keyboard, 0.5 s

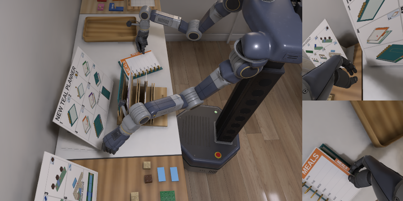R -7 1039 1084, 25 70 -67, -42 70 58, 1, tips 16 41 123, 25 58 127, 6 55 126, -10 43 56, -22 42 51. L -126 979 428, -5 100 -3, 86 6 50, 8, tips 15 -36 125, 23 -58 126, 6 -58 125, -10 -40 66, -22 -39 59. Base. Camera 1075, 4 82 57, 100 -4 0

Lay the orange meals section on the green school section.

R> d3 f1 s4 i10 j5 z24 thumb -1 -22 2 index 1 19 0 middle 0 17 0 ring 0 -2 3 little 1 -2 3 L> x1
